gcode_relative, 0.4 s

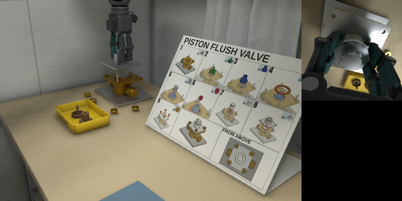R 857 234 162, 0 0 -100, 2 -100 0, 53. Camera 332 -757 437, 51 77 -38, 83 -55 0

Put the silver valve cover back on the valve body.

G91 G1 X1.1 Y-0.2 Z-8.3 A0.0 B0.0 C0.0 S44.4
